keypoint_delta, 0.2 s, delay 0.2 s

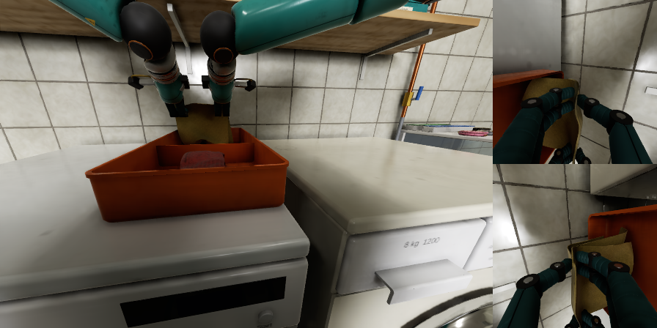R -77 -12 542, -15 45 88, 6 89 -45, 2, tips 0 -10 144, 12 8 145, -12 9 146. L -194 -10 517, -16 46 87, -8 -89 45, 0, tips 0 10 144, 12 -7 145, -12 -8 145. Base. Head -10 18. Camera 119, 0 31 95, 100 0 0

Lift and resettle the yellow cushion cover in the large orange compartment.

R513499501501504499500496503t500524486i500482491m500480490 L512498500500500500500500500t500476486i500518491m500518490 B500500500
